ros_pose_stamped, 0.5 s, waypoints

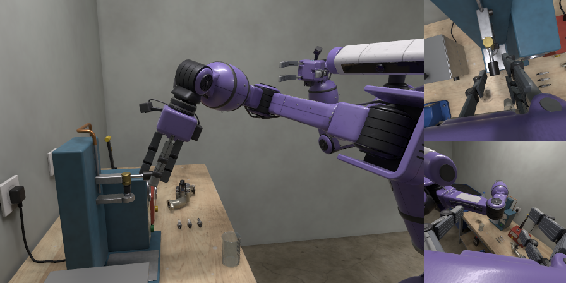R 407 -125 516, 4 99 -10, 100 -4 7, 128. L 520 485 275, 27 28 -92, 71 -70 0, 42. Camera 29 929 509, 57 -79 -23, -81 -59 0
right_pose: {position: {x: 0.4069, y: -0.1252, z: 0.5159}, orientation: {x: -0.517, y: -0.530, z: -0.502, w: 0.447}}
right_gripper: {position: 0.1279}
left_pose: {position: {x: 0.5205, y: 0.4846, z: 0.2754}, orientation: {x: -0.905, y: -0.376, z: -0.182, w: 0.078}}
left_gripper: {position: 0.0416}

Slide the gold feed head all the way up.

right_pose: {position: {x: 0.4070, y: -0.1251, z: 0.5158}, orientation: {x: -0.517, y: -0.530, z: -0.502, w: 0.447}}
left_pose: {position: {x: 0.5205, y: 0.4848, z: 0.2754}, orientation: {x: -0.905, y: -0.376, z: -0.182, w: 0.079}}
left_gripper: {position: 0.0126}
